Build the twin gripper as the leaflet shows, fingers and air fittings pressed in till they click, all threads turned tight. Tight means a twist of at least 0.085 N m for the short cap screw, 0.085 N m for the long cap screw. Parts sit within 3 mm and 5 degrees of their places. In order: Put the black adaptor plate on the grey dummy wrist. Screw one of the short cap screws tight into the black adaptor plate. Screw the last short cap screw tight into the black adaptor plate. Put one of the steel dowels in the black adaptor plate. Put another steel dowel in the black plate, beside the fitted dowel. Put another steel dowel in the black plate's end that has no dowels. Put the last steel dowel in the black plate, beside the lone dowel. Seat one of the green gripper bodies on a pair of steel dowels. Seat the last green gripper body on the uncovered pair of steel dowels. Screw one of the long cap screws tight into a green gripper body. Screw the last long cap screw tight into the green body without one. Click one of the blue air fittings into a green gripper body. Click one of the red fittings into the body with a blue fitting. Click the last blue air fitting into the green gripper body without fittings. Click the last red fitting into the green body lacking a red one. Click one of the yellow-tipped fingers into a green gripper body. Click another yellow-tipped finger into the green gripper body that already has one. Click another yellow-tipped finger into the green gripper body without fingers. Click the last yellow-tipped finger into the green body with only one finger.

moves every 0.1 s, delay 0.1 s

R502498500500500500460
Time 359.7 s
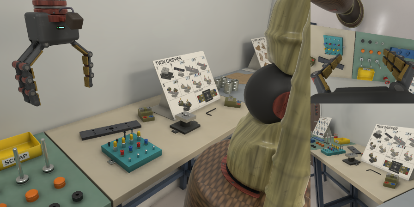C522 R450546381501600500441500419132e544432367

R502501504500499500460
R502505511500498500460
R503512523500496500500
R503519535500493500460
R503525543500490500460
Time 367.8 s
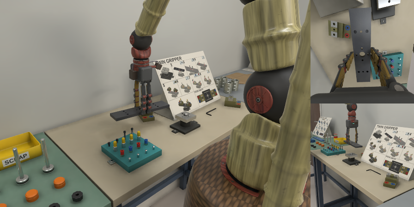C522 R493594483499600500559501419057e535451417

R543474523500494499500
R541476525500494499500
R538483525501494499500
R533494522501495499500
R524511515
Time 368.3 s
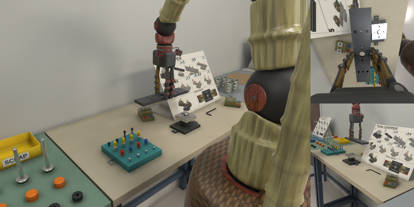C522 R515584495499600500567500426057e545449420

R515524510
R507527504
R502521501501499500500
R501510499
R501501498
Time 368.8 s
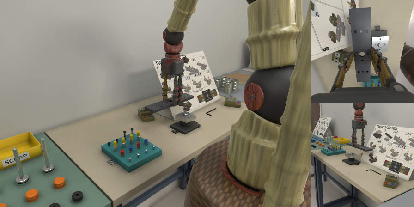C522 R521596499500600500569500427057e545455426

hold
R500497499
hold
hold
hold
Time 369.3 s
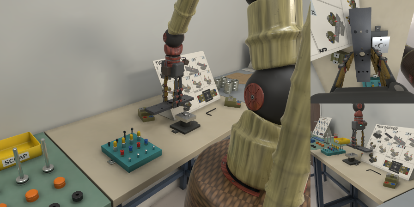C522 R521596499500600500569500427057e545455427

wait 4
R500497498
hold
hold
hold
R506497495
R512497491
R523497484
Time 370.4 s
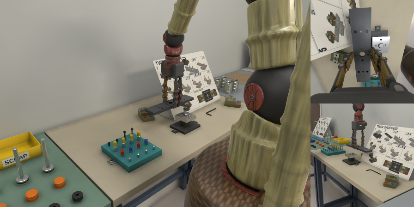C522 R522597498500600500569500427057e546454425

R531497480
R532499479
R526500483499500499500
R516503489
R507506494
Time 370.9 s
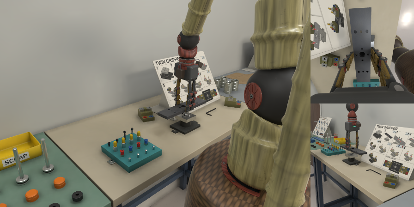C522 R536598489500600500569500427057e552450421

R502504497
R501500499
hold
hold
hold
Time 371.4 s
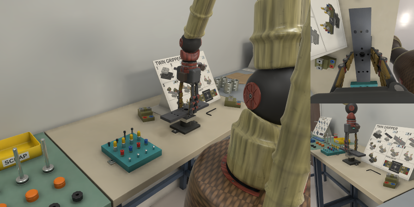C522 R537600489500600500569500427057e552451422

hold
hold
R500498499
R500500499
R500501498
R500502498
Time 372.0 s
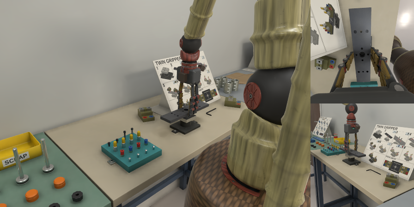C522 R537601489500600500569500427057e552452423

R500502498
R500502499
R500501499
R500501499
R500501499
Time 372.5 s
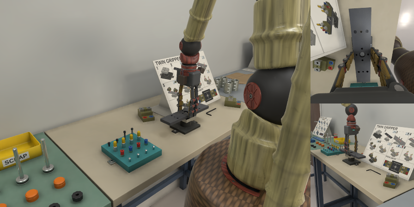C522 R537604489500600500569500427057e552453424

R500501499
R500500499
hold
hold
R500500499500500499514
R500498499
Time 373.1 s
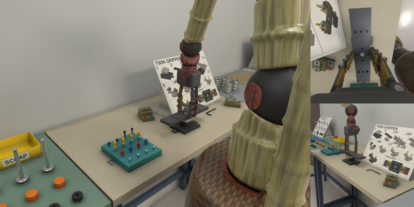C522 R537604489500600500569500427057e552454425

hold
hold
hold
hold
hold
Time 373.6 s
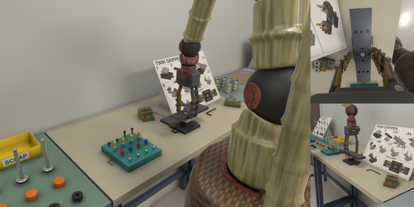C522 R537604489500600500569500427071e552453424

hold
hold
R500491498
R498483497501500500460
R491477492501501501460
R482479486500501500460
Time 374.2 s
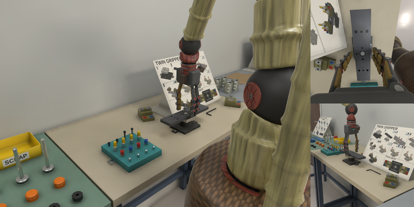C522 R536600488500600500569500427071e552450420

R469485480500502500500
R459494474499504500500
R455499471499505501460
R454499471500505501460
R455498470500506501465
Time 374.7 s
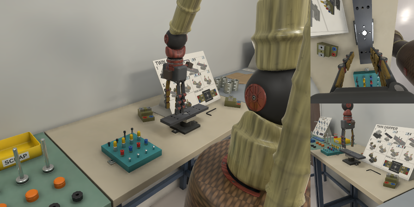C522 R517595477501600500564500423049e543447412

R454498470500506501500
R454499470499506501500
R454499471499506501500
R454499471499506501500
R454499471500506501500
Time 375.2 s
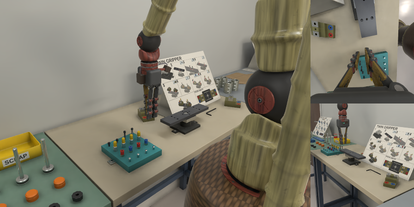C522 R493595462501600501555500416019e533447406

R455499471500505501500
R457499472499504501500
R465502477499503502500
R474506483499503502500
R486512490
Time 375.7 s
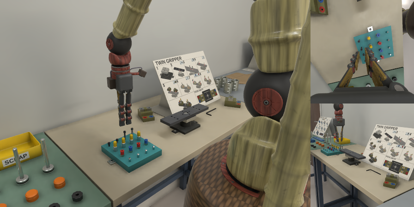C522 R470597448501600501548500412019e523449401

R495514497
R500510500
R501503501
hold
hold
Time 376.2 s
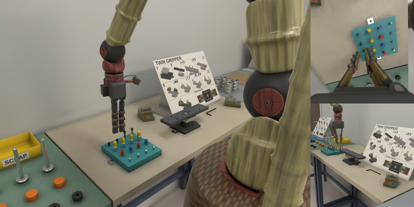C522 R468601447500600500547500412019e520452403

hold
hold
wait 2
R502499501
hold
hold
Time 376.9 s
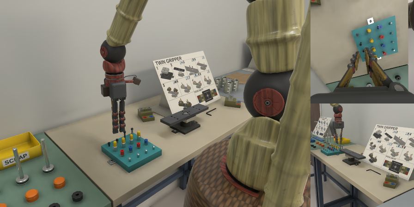C522 R469601447500600500547500412019e520452403

hold
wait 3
R503503497
R504509495500499500500
R503516496
R501519499
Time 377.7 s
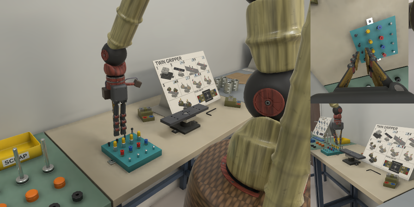C522 R469607446500600500548500412019e519454404

R501517500
R501512500
R502506500
hold
R501499500
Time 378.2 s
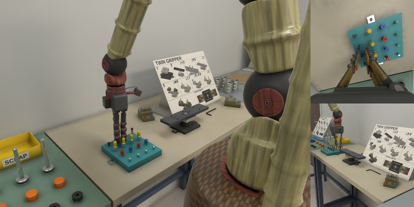C522 R469612446500600500548500412019e516457406

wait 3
R501498500500500500481
hold
hold
R501498500
hold
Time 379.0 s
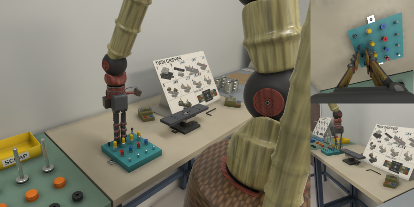C522 R469612446500600500548500412017e516457406

hold
hold
hold
hold
hold
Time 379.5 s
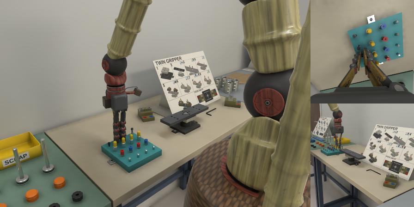C522 R469612446500600500548500412009e516457406

hold
hold
R501490500
R502481500
R507467504
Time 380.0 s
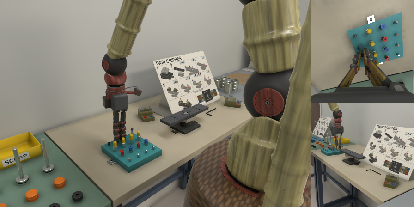C522 R469609446500600500548500412008e518455405

R515460508500499500500
R526462517500494500500
R536473524500489499500
R543484529500486499500
R545491531500484499500
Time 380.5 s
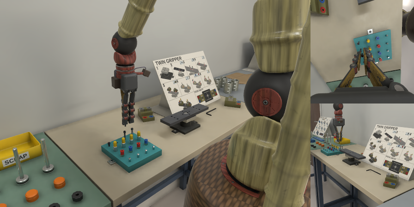C522 R481593454499600500557501418008e531446402

R547495531500482499500
R547494532501481499500
R547493531501480499500
R547494531501479498500
R547494531501480498500
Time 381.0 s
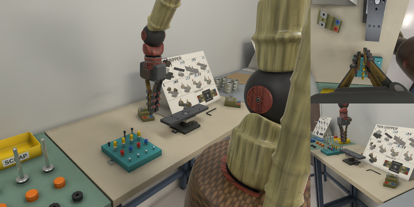C522 R505590470499600499581500442008e542445408

R547495531501480499500
R547494530501481499500
R547494530501482499500
R545495529501485499500
R542498526501488499500
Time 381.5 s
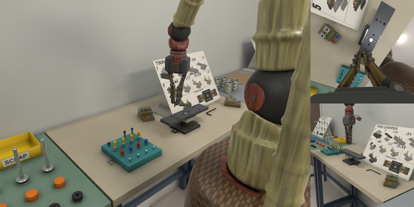C522 R529588486499600500596501472008e552446415

R532506520501491499500
R521515512501494499500
R510519506
R504517502
R501510499
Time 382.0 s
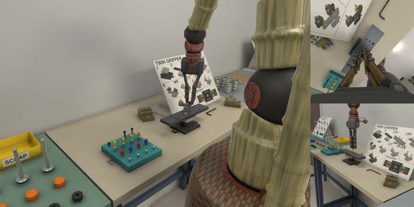C522 R541595494500600500599500483008e555451422

R501503498
hold
hold
R500499499
hold
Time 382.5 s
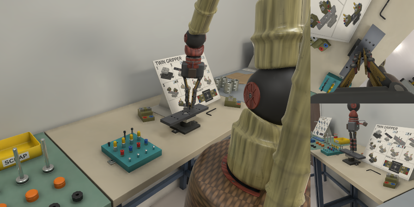C522 R542596494500600501599500483008e555451423

hold
hold
R500498498
R499498497
hold
R500498498
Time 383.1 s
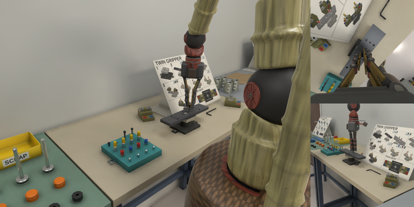C522 R541596494500600501599500483008e555451422

hold
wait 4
R500499499
R500501499
R500503499500500499500
R500504499
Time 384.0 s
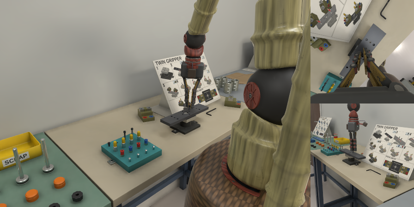C522 R541597494500600500599500483008e554452423

R500504499500500500500
R501503499
R501502499
R500502499
R500503499
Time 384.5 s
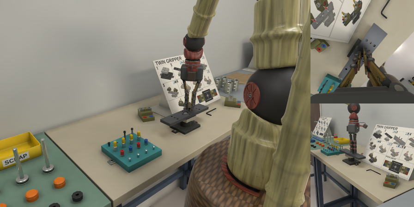C522 R541600494500600500599500483008e554453425

R500504499
hold
R500498499
hold
hold
hold
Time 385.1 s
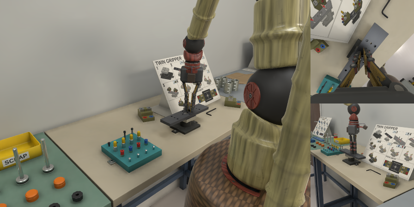C522 R541601494500600500599500483008e554454425

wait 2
R501498499500503500500
R502498499500520500500
R503498498500538500500
R503498498500551500500
R503498497500557500500
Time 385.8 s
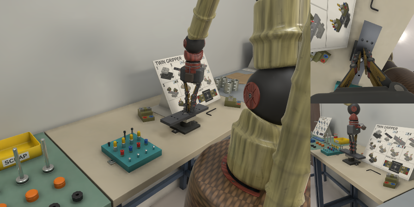C522 R542601494500600500580500440008e554454425

R503498497501559500500
R502498496501559500500
R502498496500559500500
R501498496500559501500
R500498496501559501500
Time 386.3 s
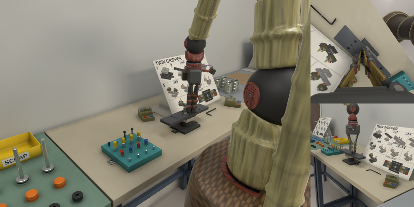C522 R542601492500600500474500403008e555453424

R500498496501560500500
R499498497500560500500
R499498497500559501500
R498498498500559501500
R498498498500560500500
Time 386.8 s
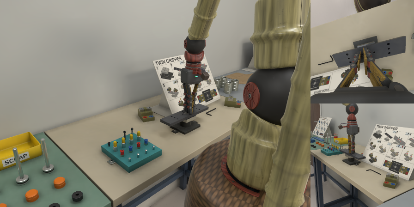C522 R541601491500600500402500479008e554453424

R498498499501560500500
R498498499501560500500
R498498500501559501500
R498498501501559501500
R499498501501560501500
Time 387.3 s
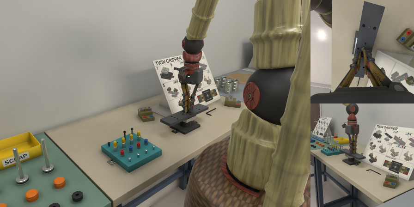C522 R540601491500600500428500569008e553453424

R499498502501560500500
R500498502501559500500
R501497502501559500500
R501497502501559501500
R502497502501560500500
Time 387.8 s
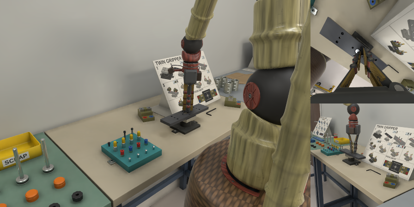C522 R539601493500600500528500596008e553454425

R503497502501560500500
R503497501500556500510
R502497500500539500508
R502497499501521500500
R501497499501508499500
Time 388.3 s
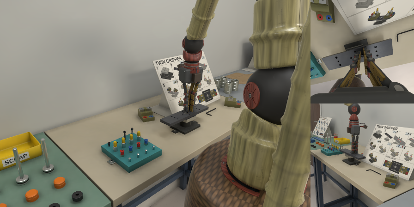C522 R540601494500600500590500544010e554454425

hold
hold
hold
hold
hold
R500498497500481500500
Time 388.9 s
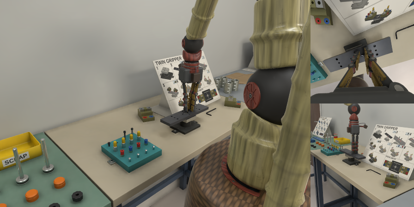C522 R540601494501600500590499543016e554454425

R499498497500460500500
R498498496500448500500
R498498496500444500500
R499498496500441500500
R500498495500440500500
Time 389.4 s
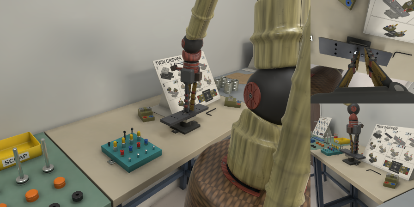C522 R539601493500600500521500598016e553454424

R501498495500441499500
R501498496500441499500
R502498496499441500500
R503499496499440500500
R503499497500440500500
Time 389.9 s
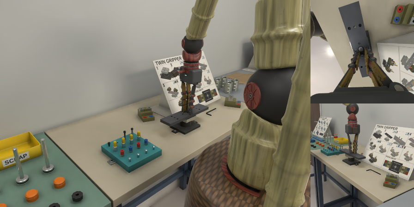C522 R540601491500600500431500572016e554453423

R503498498500441500500
R503498498500441499500
R504498499500441499500
R504498499500441500500
R503498500500440500500
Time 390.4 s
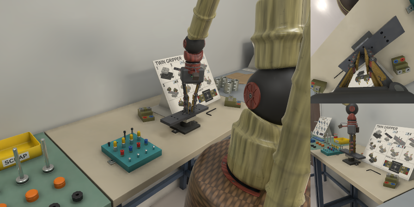C522 R542601491500600500408500461016e555453423

R502498501500440500500
R502498502500441499500
R502498502500441499500
R501499501500440500500
R500499502500440500500
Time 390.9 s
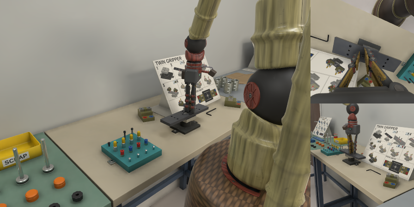C522 R543601492500600500493500400016e555453424

R499498502500441500500
R498498502500441500500
R498498501501444500484
R499498500501460500500
R500498499500479500500
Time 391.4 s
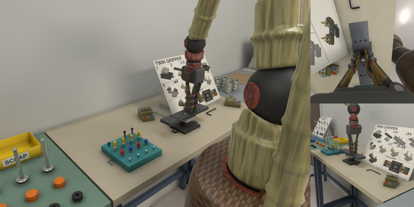C522 R542601494500600500576500435016e555454425

R500498498500492500500
hold
hold
hold
hold
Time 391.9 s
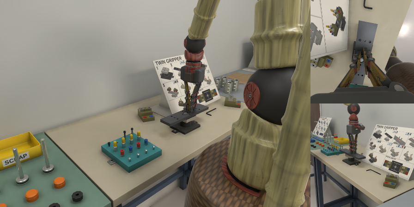C522 R542601494500600500583500444009e555454425

hold
R501498498500519500500
R502498497500540500500
R502498496500552500500
R502498496500557500500
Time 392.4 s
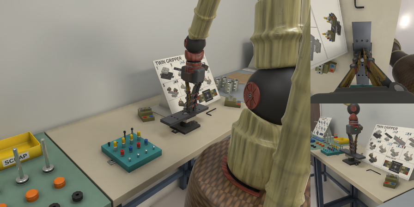C522 R542601493500600500547500412008e555454424

R501498496500559500500
R501498496500559500500
R500498496500559501500
R499499496500560501500
R499498497500560500500
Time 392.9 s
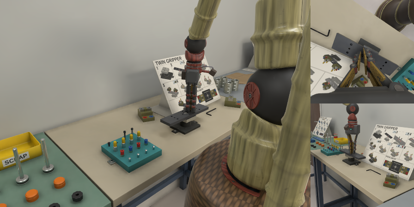C522 R542601492500600500453500411008e555453424

R498498497500559500500
R498498498501559500500
R498499498501560501500
R498499499501560501500
R498499500501560501500
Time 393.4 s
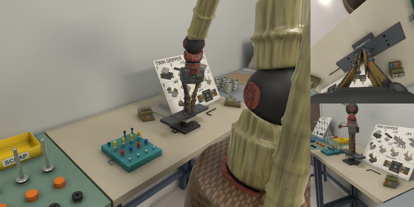C522 R541601491500600500400500501008e554453423

R498499501500560500500
R499498501500560500500
R499499501501559501500
R500499502501559500500
R501499502501560500500
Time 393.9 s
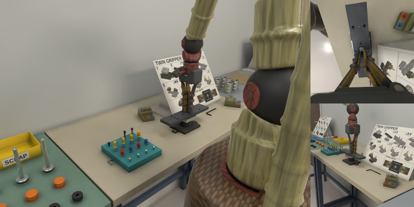C522 R539601492500600500455500589008e553454424

R501499502501560500500
R502499502501560500500
R503499502501559500500
R503499501501559500500
R503498501501556500510
